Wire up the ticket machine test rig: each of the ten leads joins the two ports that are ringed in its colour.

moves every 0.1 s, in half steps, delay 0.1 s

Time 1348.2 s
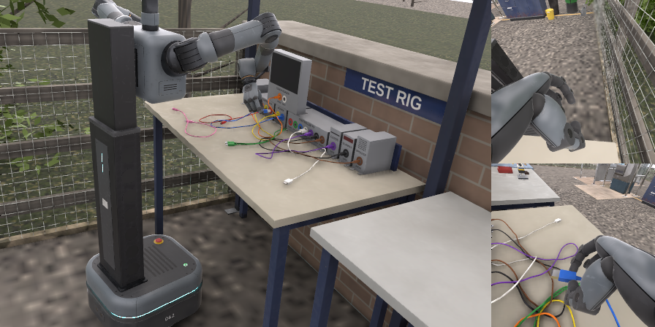C525 R531653707547588491473504404004t517531607i525557610m506546562r486543556e525560670 L392647804473588539562485577018t517478608i526430609m506456575r487460567e348566787

B498500485
R500500504 L496500500
hold
hold
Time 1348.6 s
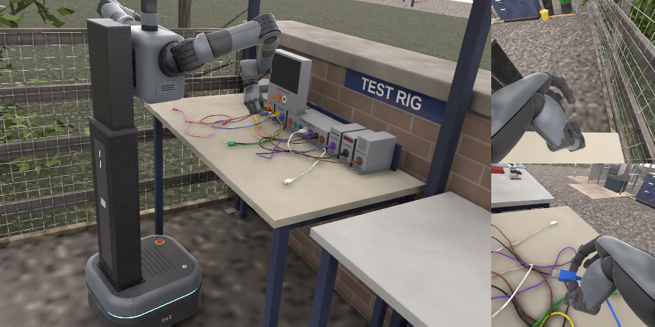C525 R531653704547588490470504405004t517531607i525557610m506546562r486543556e524560667 L394647804474588539564485575018t517478608i526430609m506456575r487460567e350566788

hold
R500498498
hold
L500500500
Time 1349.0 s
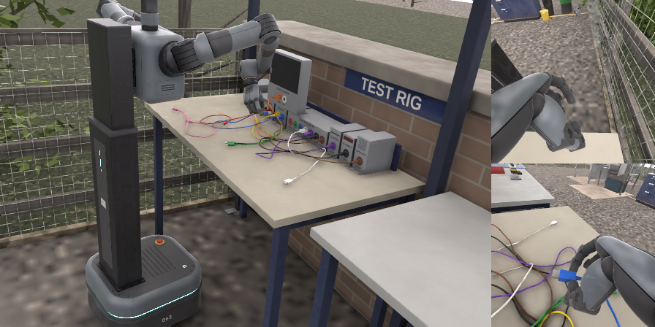C525 R531652704547588490471504405004t517531607i525557610m506546562r486543556e524560667 L394647804474588539564485575018t517478608i526430609m506456575r487460567e350566788

hold
hold
hold
R494500501500490500500
R491504505498480500500
